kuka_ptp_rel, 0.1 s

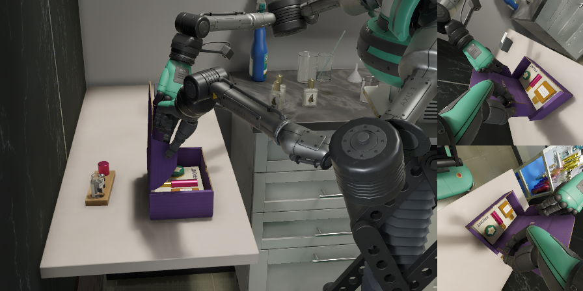R joints 59 34 -64 93 64 -72 -61, 525 -92 157, 46 -28 -84, -15 91 -39, 0, tips 15 37 124, 23 52 124, 6 51 124, -11 43 56, -22 42 51. L joints 43 47 -54 107 64 -53 -40, 492 96 160, 39 5 -92, -18 98 -3, 0, tips 15 -43 124, 24 -56 124, 5 -55 125, -10 -42 56, -22 -42 51. Torso joints 399. Base. Camera 347 1094 660, 4 -90 -44, -100 -5 2

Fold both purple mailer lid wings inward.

R: PTP_REL {A1 -0.74, A2 1.86, A3 -1.29, A4 3.36, A5 -3.48, A6 2.44, A7 4.12}
L: PTP_REL {A1 -2.38, A2 0.63, A3 0.00, A4 2.80, A5 -6.97, A6 1.79, A7 4.60}
L: GRIP(0.4)
